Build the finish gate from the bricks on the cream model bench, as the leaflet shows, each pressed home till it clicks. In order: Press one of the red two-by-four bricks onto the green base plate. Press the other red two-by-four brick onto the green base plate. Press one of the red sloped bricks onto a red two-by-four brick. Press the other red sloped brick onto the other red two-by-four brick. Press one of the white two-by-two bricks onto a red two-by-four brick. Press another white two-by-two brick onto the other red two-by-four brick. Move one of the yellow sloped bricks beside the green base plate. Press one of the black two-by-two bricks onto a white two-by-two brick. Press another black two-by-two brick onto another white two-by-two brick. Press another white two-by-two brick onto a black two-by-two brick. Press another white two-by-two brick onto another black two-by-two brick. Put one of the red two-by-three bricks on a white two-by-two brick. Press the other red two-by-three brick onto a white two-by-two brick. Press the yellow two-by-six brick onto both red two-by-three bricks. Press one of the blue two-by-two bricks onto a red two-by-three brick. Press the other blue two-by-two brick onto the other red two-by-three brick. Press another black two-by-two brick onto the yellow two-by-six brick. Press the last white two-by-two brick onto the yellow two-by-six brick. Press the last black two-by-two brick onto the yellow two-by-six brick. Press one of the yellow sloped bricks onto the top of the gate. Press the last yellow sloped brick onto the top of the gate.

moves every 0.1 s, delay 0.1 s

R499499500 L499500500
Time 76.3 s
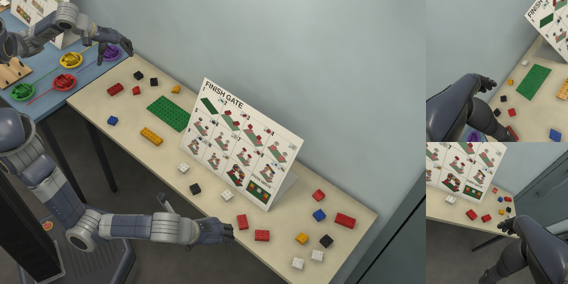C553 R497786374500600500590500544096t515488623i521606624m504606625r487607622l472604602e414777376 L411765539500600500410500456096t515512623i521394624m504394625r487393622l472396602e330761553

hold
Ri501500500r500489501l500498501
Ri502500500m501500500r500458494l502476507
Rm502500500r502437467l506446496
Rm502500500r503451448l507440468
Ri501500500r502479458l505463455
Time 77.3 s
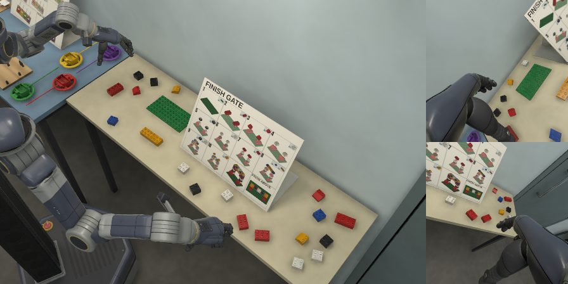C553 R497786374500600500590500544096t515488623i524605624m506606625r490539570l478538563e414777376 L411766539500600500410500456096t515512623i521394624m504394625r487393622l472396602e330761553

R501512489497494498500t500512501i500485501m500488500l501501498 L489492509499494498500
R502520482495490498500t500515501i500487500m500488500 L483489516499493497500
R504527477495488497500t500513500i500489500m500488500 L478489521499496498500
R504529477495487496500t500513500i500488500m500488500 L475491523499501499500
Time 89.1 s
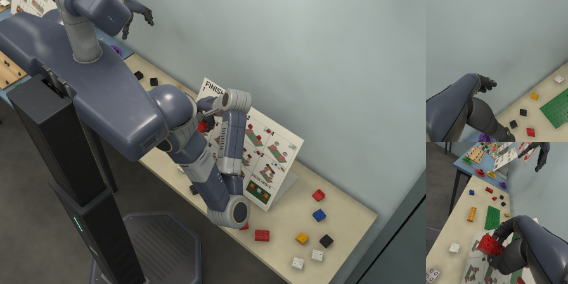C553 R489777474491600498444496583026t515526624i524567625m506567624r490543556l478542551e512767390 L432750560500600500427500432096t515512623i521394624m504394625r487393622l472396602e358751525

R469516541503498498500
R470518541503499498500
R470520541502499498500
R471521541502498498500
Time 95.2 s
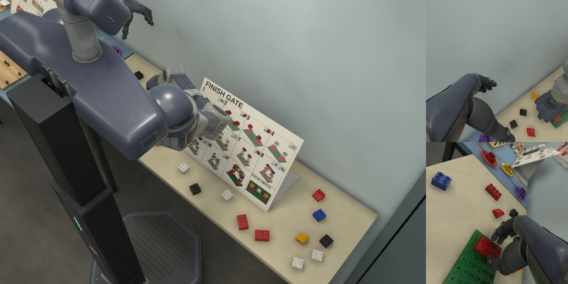C553 R444823544505600506424500565027t515526624i524567625m507568625r490540566l479539560e500757459 L432750560500600500427500432096t515512623i521394624m504394625r487393622l472396602e358751525

R501499499496500503500t500503500i500495500
R500500499497500503500t500503500i500495500m500496500
R500501499497500502500t500504500i500495500m500496500
R500502499t500504500i500495500m500496500
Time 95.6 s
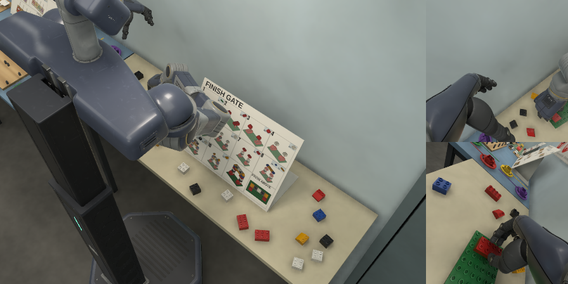C553 R444823543501600500424500565018t515529624i524561625m507563625r490540566l479539560e499756460 L432750560500600500427500432096t515512623i521394624m504394625r487393622l472396602e358751525

R500502499t500504500i500495500m500496500
R500506498t500504500i500495500m500496500
R501510498t500504500i500495500m500496500
R501514497t500504500i500495500m500496500
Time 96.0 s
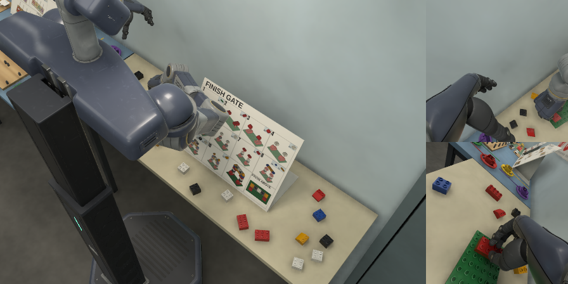C553 R444824544500600500424500565008t515534624i524555625m507559625r490540566l479539560e498756460 L432750560500600500427500432096t515512623i521394624m504394625r487393622l472396602e358751525

R502519496t500504500m500496500
R504519495t499500500m500496501
Rt499501499i500501501m500496501
R505519494498500498500t499504499i500502501m500501501
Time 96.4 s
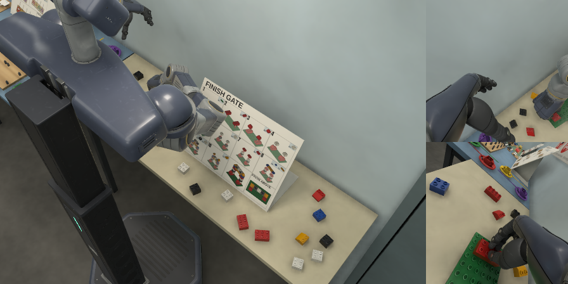C553 R443825545499600502425498566003t516533625i523549624m506553625r490540566l479539560e496756461 L431749559500600500427500431096t515512623i521394624m504394625r487393622l472396602e358751525

Rt501516495i499498499m499498498r500500498l500501499
R506518493t502529489i498493496m499493495r500500497l501500497
Rt504537484i497488494m499489493l501500497 Lr500502500
Rr500500497l501501497 Li501500500m501500500r500520501l501508504
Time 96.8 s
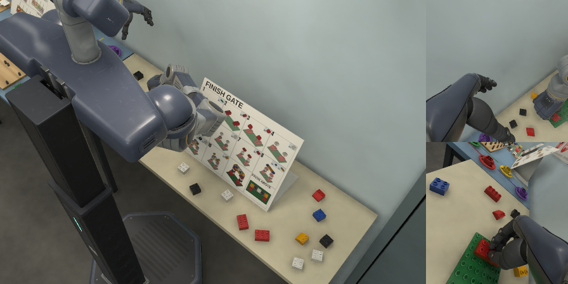C553 R444826544499600501425499566000t515541623i522547624m505546621r490540564l479539557e496756461 L432750559500600500427500432096t515512623i521394624m504394625r487394622l472396602e358751525

Rt504528486m500495497r500500497l501500497 Li502500500r501551487l503537506
Rr500500497l500500498 Li502500500m502500500r502561457l507561486
Rt504524489i501488495m500496498r500500497l500500498 Lr502540448l506552460
Rt503519492i502491497m499498500r500501497l500501498 Ll504524456
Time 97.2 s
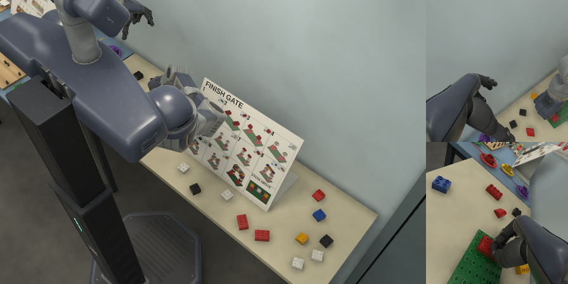C553 R444826544500600501425499566000t515541623i520549624m506547621r490540560l479539554e496756461 L432749559500600500427500432096t515512623i523394624m506394625r489459582l478458588e358751525

Rt502513494i502494498m499500501 Lr501501488l500503472
Rt501512495i500496498m500501501r500502499l500501499 Lr500500498l500500492
R501513496t500513495i499496498r500501500l500501500 L500500501500501500500t500496501i500507501m500504500r500500497l500500496
R501507495t500515494i498495498m500500501 L500501501500508499500t500488501i500515501m500512500
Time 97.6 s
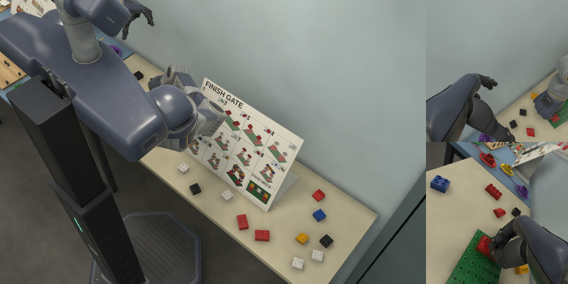C553 R444826544500600501425499566000t516540623i523548624m505546621r490542558l478541553e496756461 L432750559500600500427500432096t515511623i523397625m506395625r490460569l479462561e358751525

R501499495t501516493 L499502502499515499500i501514500m500512500r500500497
R501492496t501517493i498493497m500499499 L496504503499517499500t500487500i501511500m500512500
R501486496500500500500t502518493i498491496m500498498 L494505501500517499500t500488500i500512500m500512500
R504480491500501500500t502518493i497490496m500497498 L493508500500518499500t500487500i500513500m500512500
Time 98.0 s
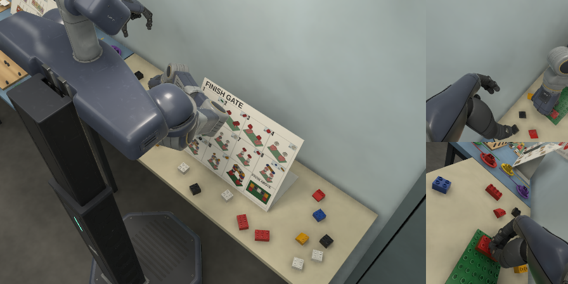C553 R444823544500600500425500566000t515543622i524549625m505548621r490542558l478541553e499756460 L430752561501600499412501452067t515495624i524415625m506411625r490460566l478461559e357752522

R509478484499502500500t502519492m500496498r500501499 L491511501499518499500t500487500i500505500m500512500
R515475476499503500500t502520491i496489495m500495498e525503481 L489515503499518499500t500496500i500504500m500505500
R520472470499504500500t503521490i497488494m500494497l500500499 L487519505499517500500t500497500m500505500
R523471466498504500500t503522490i497487494 L485522505499517500500t500501500i500501500m500501500
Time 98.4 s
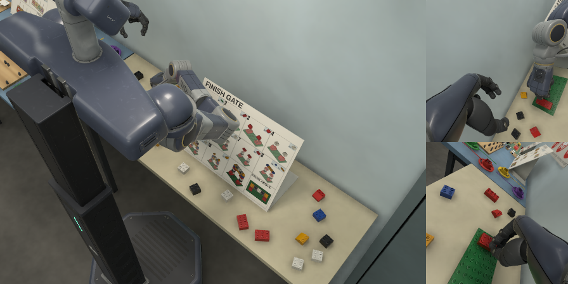C553 R451812534500600499428501569000t515544623i522550625m506547622r490543558l478541553e509758451 L426758563502600497403501477048t515485624i524423625m506422625r490460566l478461559e356754519

R524470464498503499500t503523489i498486494m499493497r500500499 L483525504499518500500t500492499i500504499m500505499r500500499l501499499e497501494
R525470463498503499500t502516493i500490496m499497499r500501498l500501498 L481528503499518500500t500498500i500501500m500501500r500499500l501500500e496501494
R526471463498504500500t500507497i500494498m499501501r500501498 L480531503500518500500t500493499i500504499m500504499r500500499
R527473464498504500500t499498500i498501500m500505503r500501498l500501498 L480534502500518500500t500501500i500499500m500499500r500500501l500500501
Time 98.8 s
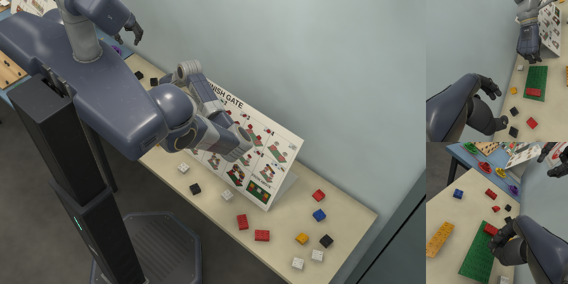C553 R462799519501600498432502573000t516544623i525550625m506548622r490543556l478542551e517762436 L417771565501600495400501505040t515481624i524426625m506425625r490460566l479461559e355756516

R528473465498503500500t499498500r499500500l501500500e514500472 L479536501501518501500
R529473465497504499500m500503502r500499502l501499502 L477538500502518501500i500498501
R530473465497504499500r500498503l501499503 L476539500502517500500
R532474466497504500500r500499503l501499503 L476540499502517500500e498500497
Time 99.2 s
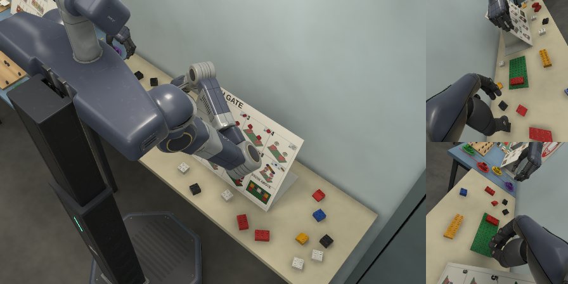C553 R473788505501600496436504577000t515541623i524550625m506552625r490543557l478541551e521763425 L409786566500600496404501528042t515481624i524424625m506424625r490460567l479461560e355757513

R534475467497505500500r500499502 L477541498502518500500e498498499
R536476469498506500500r500500502l500499502 L479541499502518500500e501498502
R538477471498506500500t501502500 L482541499502518500500e503499505
R541480472499506500500i499498500m500499500r500500501 L486539498502517500500e504499507
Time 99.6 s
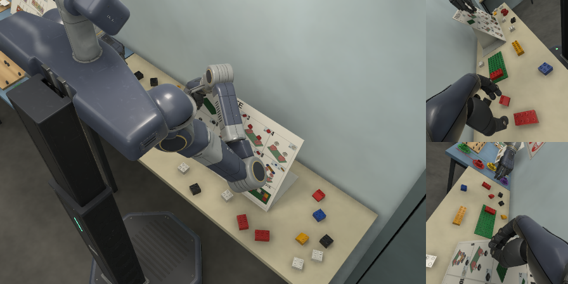C553 R488777492500600493443506582000t515541623i524550625m506552625r490542560l478540554e524762412 L399805566499600498415501553042t515482624i524424626m506424625r490460567l479461560e355757513

R542482472501506500500i499498499m501499499 L489536498501516500500
R543483471501505499500 L493528499501513499500
R543485471501505499500 L497520499501509499500
R543486471501505500500e501493474 L499510498501505500500
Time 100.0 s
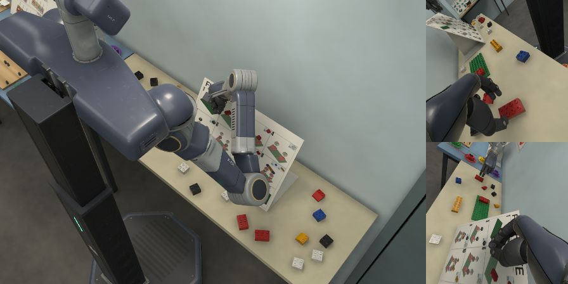C553 R507769480500600495451505587000t515541623i524550625m507551624r490542561l478540555e525760400 L395819566500600499429501570042t515482624i524424626m506424625r490460567l479461560e357757516

R543486471501505500500e502491476
R543487471501505500500e501491479 L500499499
R542488471501505500500
R542489471501505500500
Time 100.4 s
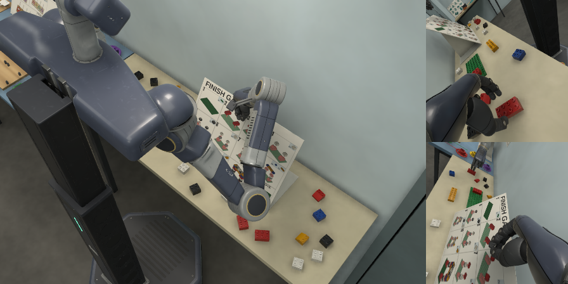C553 R528763466499600497459502591000t515542623i524550625m507551624r490542561l478540555e524757387 L395821565500600500431500572042t515482624i524424626m506424625r490460567l479461560e358757517

R542489471501505499500e504488483
R538490473501505499500e506482478
R533491476501505500500e505481480
R526494481501504500500e502488488
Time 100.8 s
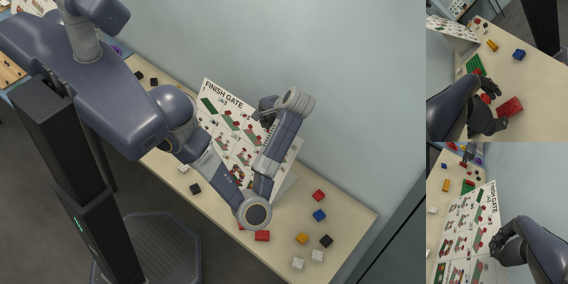C553 R545758455500600499466501594000t515542623i524550625m507551624r490542561l478540555e526750378 L395821566500600500431500572042t515482624i524424626m506424625r490460567l479461560e358757517

R519496486501504499500
R509497493
R502499498
hold
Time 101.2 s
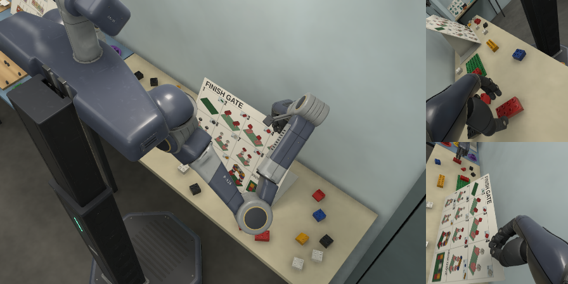C553 R550757451500600500470500595000t515542623i524550625m507551624r490542561l478540555e526749376 L395821565500600500431500572042t515482624i524424626m506424625r490460567l479461560e358757517

R499500499
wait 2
L500506499
L501513498501499500500
L500518498
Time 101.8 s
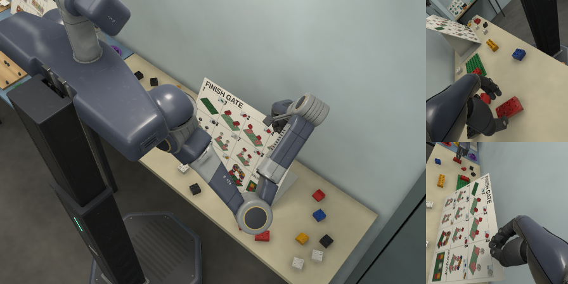C553 R550757451500600500470500595000t515542623i524550625m507551624r490542561l478540555e526749376 L395823565500600500431500572042t515482624i524424626m506424625r490460567l479461560e359758516

L499519499t500496501i500505500m500503501
L500515499m500504501
L500510499t500495500i500506500m500505500
L499505499t500495500i500506500m500506500
